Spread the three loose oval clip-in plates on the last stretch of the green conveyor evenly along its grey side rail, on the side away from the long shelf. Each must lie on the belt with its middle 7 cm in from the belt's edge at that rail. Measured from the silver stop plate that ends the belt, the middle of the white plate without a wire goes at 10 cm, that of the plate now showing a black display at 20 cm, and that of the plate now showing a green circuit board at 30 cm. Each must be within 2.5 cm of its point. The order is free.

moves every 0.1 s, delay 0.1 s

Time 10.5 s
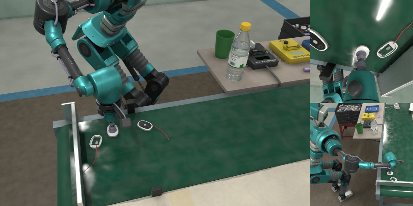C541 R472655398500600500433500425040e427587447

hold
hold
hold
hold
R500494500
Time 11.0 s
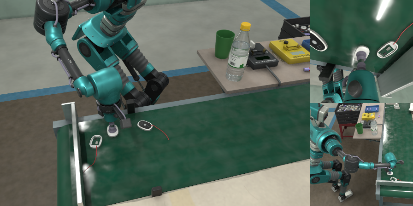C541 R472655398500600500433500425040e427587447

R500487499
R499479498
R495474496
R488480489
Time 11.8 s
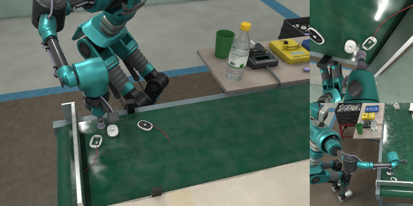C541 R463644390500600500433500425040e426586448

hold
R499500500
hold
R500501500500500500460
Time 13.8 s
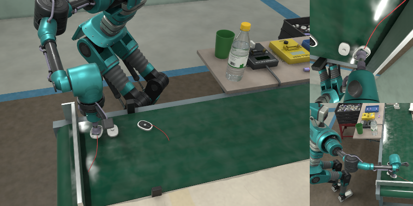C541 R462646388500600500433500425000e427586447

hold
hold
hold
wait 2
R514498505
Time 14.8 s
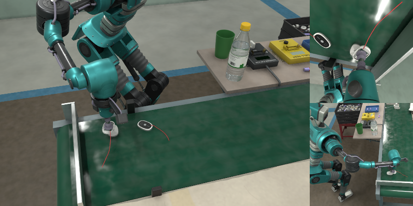C541 R475644393500600500433500425000e430591445

R546500518
R545500518e522522492
R545500518e526518492
R545500518
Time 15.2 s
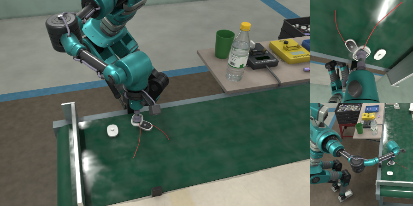C541 R496644402500600500433500425000e440601442

R544501518
R542505517
R538510515
R526517510
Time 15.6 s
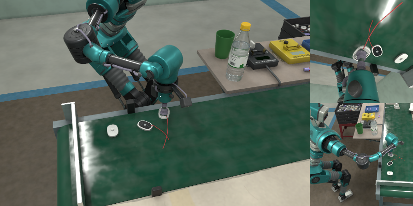C541 R515646409500600500434500425000e454608440

R512523505
R504521502
R501515501
R500509500
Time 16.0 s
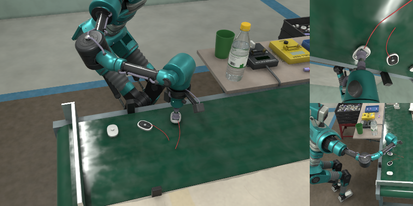C541 R520654411500600500433500425000e456612440

R500505499500500500530
hold
hold
hold
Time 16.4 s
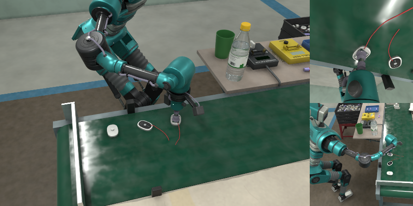C541 R520656411500600500433500425040e457612440

R499501500
hold
hold
R500494500
R500488500499500499500
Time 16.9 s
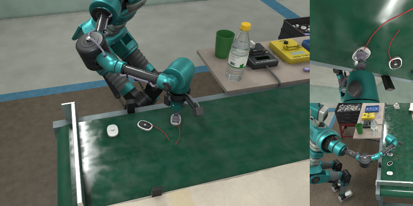C541 R520655411500600500433500425040e457612440

R500483500493500496500
R500481500487500493500
R499481500485500492500
R499481501485500491500
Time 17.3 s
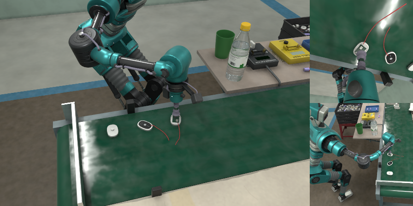C541 R520647411508598483433493426040e449608440

R500481502485500491500
R499481502485500492500
R499482502486500492500
R499482502486500491500
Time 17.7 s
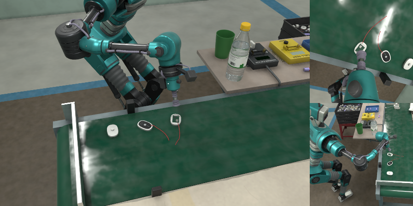C541 R520639412521590461432485429040e441601441

R498481503485500491500
R498481504485500492500
R498482504485500492500
R498482504485500492500
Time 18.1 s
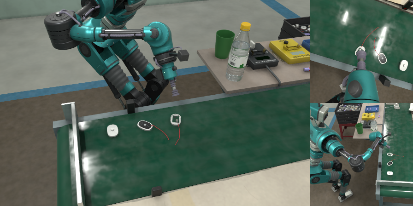C541 R519631414532575442429478433040e434594444

R497482504485500491500
R497483504486500492500
R498490503491500496500
R500497501
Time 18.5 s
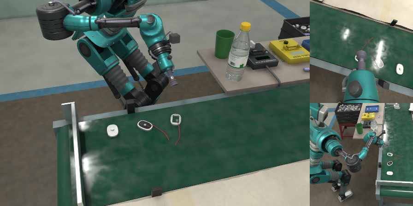C541 R518624416539558429427473438040e430590446

hold
hold
hold
hold
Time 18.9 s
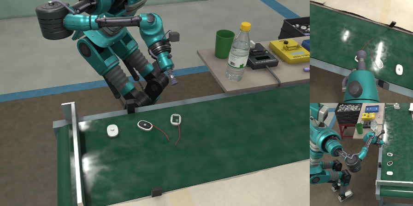C541 R518624416539558429427473438040e430590445

hold
hold
hold
hold
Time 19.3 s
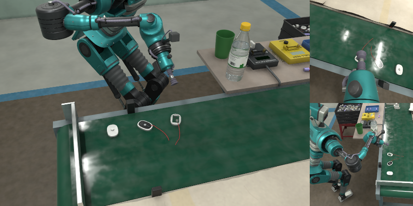C541 R518624416539558429427473438040e430590445

done
